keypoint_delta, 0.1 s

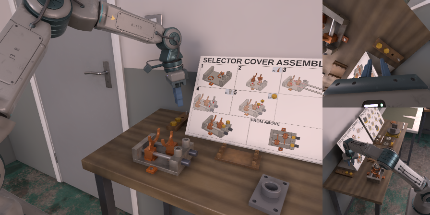R 53 257 737, 15 99 3, -18 0 98, 24. Base. Camera 373, -2 35 94, 100 5 0

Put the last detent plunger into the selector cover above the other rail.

R506514560510498503506498503 B500500500
